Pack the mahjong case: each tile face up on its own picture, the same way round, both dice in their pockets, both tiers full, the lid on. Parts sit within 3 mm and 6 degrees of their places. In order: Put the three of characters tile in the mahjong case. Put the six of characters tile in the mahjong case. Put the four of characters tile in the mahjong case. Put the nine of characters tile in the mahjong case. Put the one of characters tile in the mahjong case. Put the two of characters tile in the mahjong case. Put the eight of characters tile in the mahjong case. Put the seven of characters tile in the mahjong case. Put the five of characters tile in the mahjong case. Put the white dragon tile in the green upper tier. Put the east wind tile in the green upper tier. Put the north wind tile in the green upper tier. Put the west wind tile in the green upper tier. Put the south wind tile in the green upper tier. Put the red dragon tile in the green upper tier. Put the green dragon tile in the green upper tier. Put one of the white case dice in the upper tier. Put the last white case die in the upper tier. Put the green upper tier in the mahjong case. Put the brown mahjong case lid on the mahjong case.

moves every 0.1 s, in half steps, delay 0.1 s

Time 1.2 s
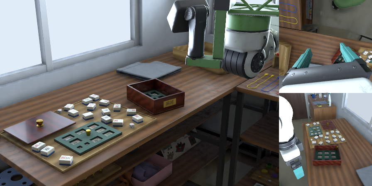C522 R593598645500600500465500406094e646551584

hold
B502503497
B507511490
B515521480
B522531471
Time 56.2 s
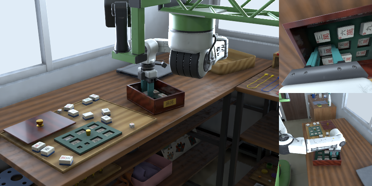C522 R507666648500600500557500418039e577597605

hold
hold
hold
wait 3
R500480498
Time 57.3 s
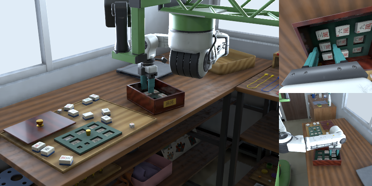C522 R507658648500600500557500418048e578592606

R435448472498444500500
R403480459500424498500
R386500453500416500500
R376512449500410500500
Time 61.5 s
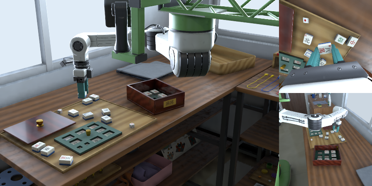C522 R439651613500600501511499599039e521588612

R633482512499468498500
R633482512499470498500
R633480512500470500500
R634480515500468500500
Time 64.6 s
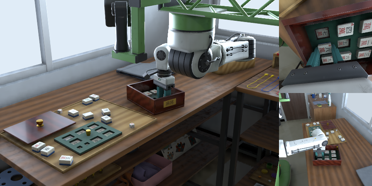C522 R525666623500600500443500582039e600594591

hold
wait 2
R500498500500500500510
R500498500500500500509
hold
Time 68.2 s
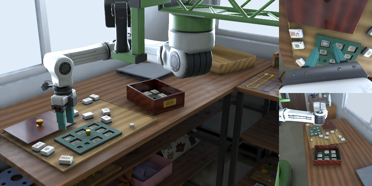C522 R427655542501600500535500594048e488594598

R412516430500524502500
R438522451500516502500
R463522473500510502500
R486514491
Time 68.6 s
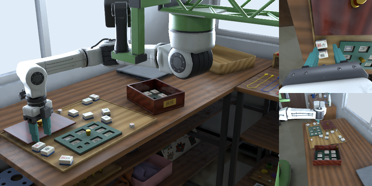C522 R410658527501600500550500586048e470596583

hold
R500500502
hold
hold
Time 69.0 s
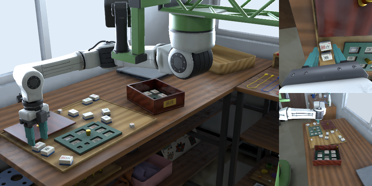C522 R408660526500600500552500585048e469597581

hold
R500506500500498500500
R500512500500496500500
R500516500
R500516500
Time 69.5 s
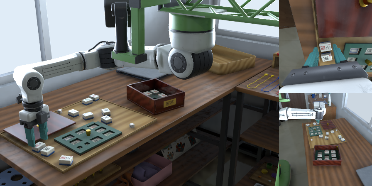C522 R408662526500600500551500586048e469597581

R500518500
R500516500500500500480
R500510500
R500506500
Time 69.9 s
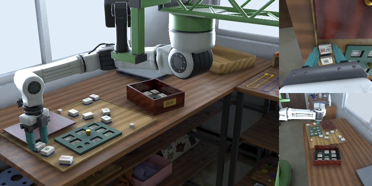C522 R407665526500600500551500586048e469599580

hold
hold
hold
hold
R500472500
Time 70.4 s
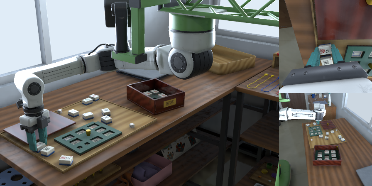C522 R407666526500600500551500586039e469599580

R505446503502498500500
R528432523500488500500e523470532
R555442546500480500500e549478554
R583456568500474500500
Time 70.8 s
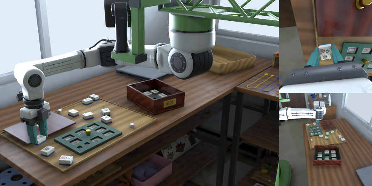C522 R410657528500600500548500588039e471595583

R599474578500470498500
R605484586500468498500
R607488588500468498500
R607490588500468498500
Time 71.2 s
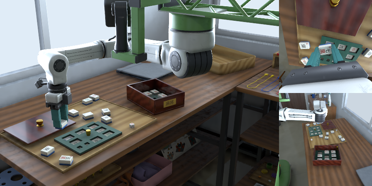C522 R428650544499600500528500596039e490592599

R607490587500470498500
R607488587500470498500e639496545
R607488588499468498500
R607488588498468500500
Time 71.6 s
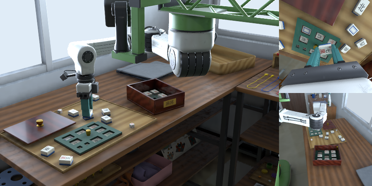C522 R451648562500600500506500600039e517590611

R607488587500468500500
R608488585500470498500
R605488586500470498500
R605488588500468500500
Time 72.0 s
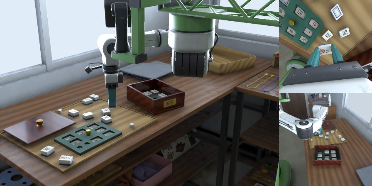C522 R473646581500600500483500599039e549587614

R605490586500468500500
R605490586500468498500e621498454
R605490586500468498500e608498449
R600494583500470500500
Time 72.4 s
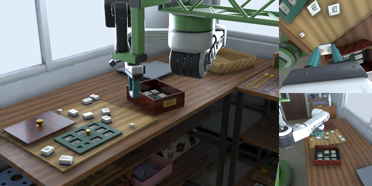C522 R495644599500600500461500592039e577585606

R590502572502474500500
R564512552502482499500
R536516531500490498500
R515512514
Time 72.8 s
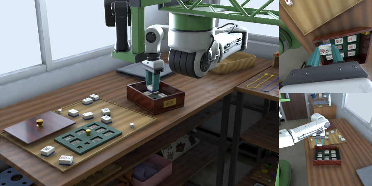C522 R513644614500600500445500584039e594585597

R505504503500498500500
hold
hold
R498500500
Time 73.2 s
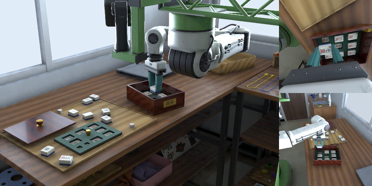C522 R515646616500600500444500583039e595586596

hold
hold
hold
R500528500
R500556500
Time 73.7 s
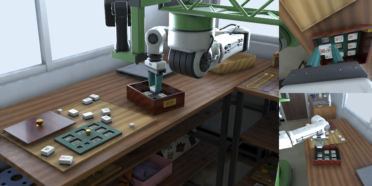C522 R515646616500600500444500583039e595586596

R500570498
R500566498
R500552500
R500534500
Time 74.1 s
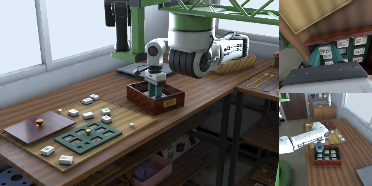C522 R515660616500600500444501583039e595593596

R500520500
R500512500
R500508500
R500506500
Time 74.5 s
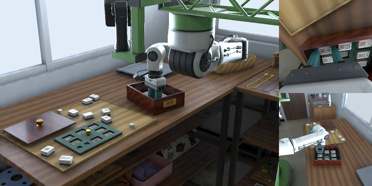C522 R515665616500600500444500583039e594596595

R500506500
hold
hold
hold
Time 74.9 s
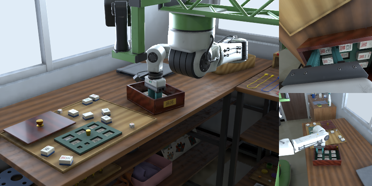C522 R515666616500600500444500583039e594596595

R500500500500500500510
R500500500500500500509
hold
hold
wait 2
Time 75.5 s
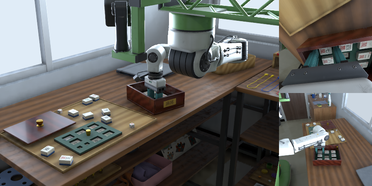C522 R515666616500600500444500583048e594597595

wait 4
R500480498e504496499
R500458498
R500430500
R497414497500498500500
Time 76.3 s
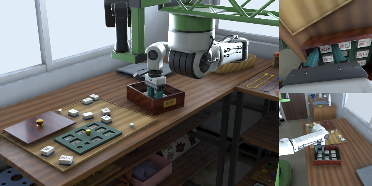C522 R515662616500600500444500583048e595595595

R480424473500492500500
R460448443500486500500
R439476416500480500500
R427496399500478500500e437506541
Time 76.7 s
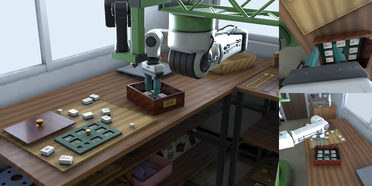C522 R511647610500600500439500579048e592586598

R423508392500476500500e415518546
R423510390500476500500e398516548
R423512390498476500500
R423512390498476500500
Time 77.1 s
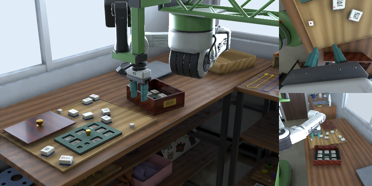C522 R495647588500600501427500568048e576588607

R423510392500476502500
R423512392500476502500
R421512391498476500500e338522508
R421512389498476500500e335526493
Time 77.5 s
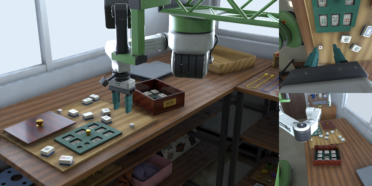C522 R479650565500600501416500554048e546590614

R423512390500476502500
R423512392500476502500
R423510392500476500500
R423512392500476500500
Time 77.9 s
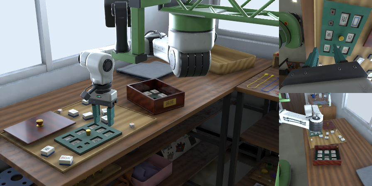C522 R463652542500600500408500539048e511594609

R423512390500476502500
R423512392500476502500e381516419
R427514399500478502500
R436518411498480500500
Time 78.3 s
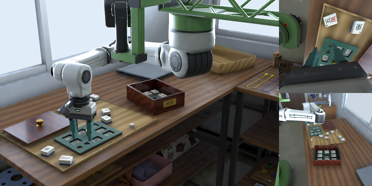C522 R447655519500600500402500522048e482596593

R455520436498486501500
R474522463500492502500
R489514487
R497506497
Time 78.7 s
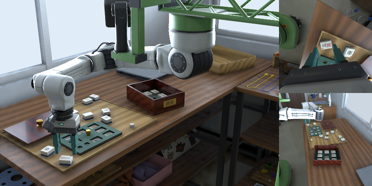C522 R437659505500600500401500512048e469598580

hold
hold
hold
R500506500
R500512500500502500500
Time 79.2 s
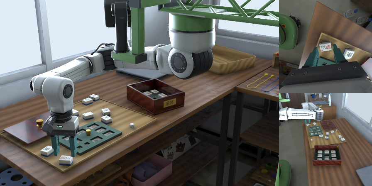C522 R437660504500600500401500511048e469599580

R500516500
R500516500
R500516500
R500514500500500500480
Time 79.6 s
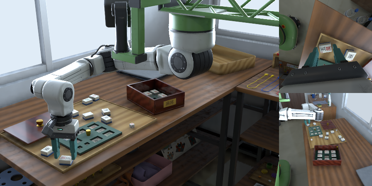C522 R437663504500600500401500512048e469600580

R500510500
R500508500
hold
hold
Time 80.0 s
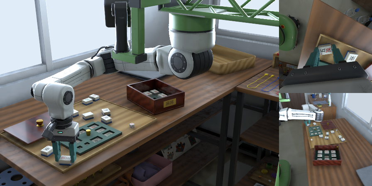C522 R437666504500600500401500512040e469602580

hold
hold
R500482500
R503464505500506500500
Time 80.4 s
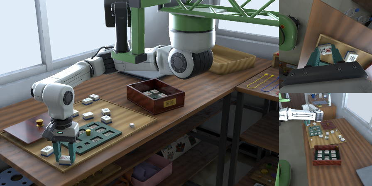C522 R437666504500600500401500512039e469602580

R520448529500534500500
R537444560500566500500
R555454591500588500500e580492578
R566470606500596500500e605506586
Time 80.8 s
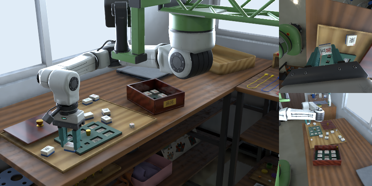C522 R442655513500600500410500543039e474597586

R572482615500600498500
R572484615500600498500
R572486615500600498500
R572486615500600500500
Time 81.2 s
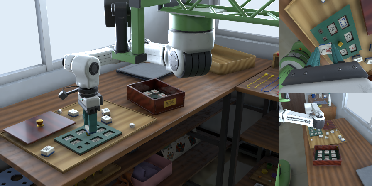C522 R456651537500600500461500592039e498598603

R572486615500602500500e653504538
R572486615500602498500e655508524
R572486615500600498500
R572486615500600498500
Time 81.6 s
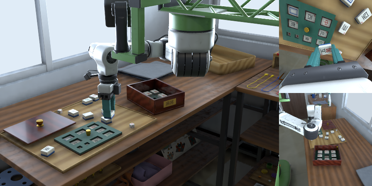C522 R471648561500600499533501594039e531599612

R570486615500600500500e642460492
R570486615502600500500
R572484615502600499500
R572486615500600498500
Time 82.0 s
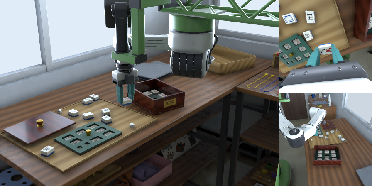C522 R486646586500600500588500548039e561594611

R572488615500600500500
R572490615500600500500
R570492615500598498500
R570494615502598499500e547498474
